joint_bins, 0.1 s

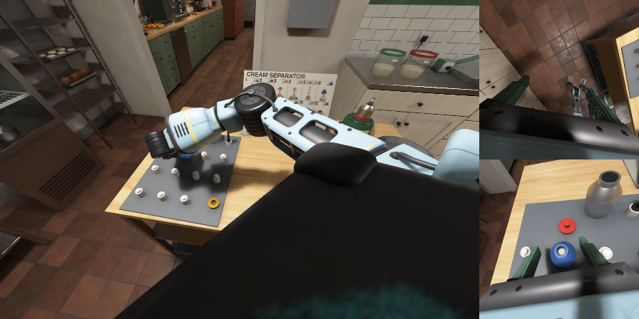R joints 106 14 -113 69 -131 75 108, 678 -188 907, 56 -44 -70, -62 -79 1, 75. L joints 139 63 -102 92 104 -104 30, 472 410 1160, 0 0 -100, 0 -100 0, 110. Torso joints 464. Base. Head -40 48. Camera 137 -51 1380, 51 -43 -74, -64 -77 0

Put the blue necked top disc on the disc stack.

126 127 128 126 127 127 129 174 128 128 128 128 128 128 128 255 128 128 128 128 128 128
